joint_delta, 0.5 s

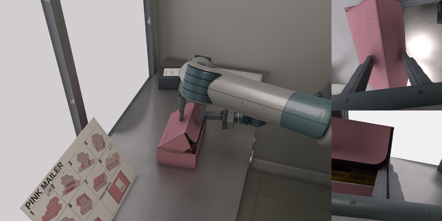R joints 2 29 -34 114 -45 -37 69, 632 -193 96, 99 11 -11, 11 -99 1, 2. L joints 99 2 -115 86 92 -66 0, 625 -73 161, 15 2 -99, -98 -11 -15, 65. Torso joints 782. Base. Camera 304 963 1051, 30 -73 -61, -93 -35 -4

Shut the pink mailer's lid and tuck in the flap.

R500499500501500500501498 L539452401629214509800476 B500500500
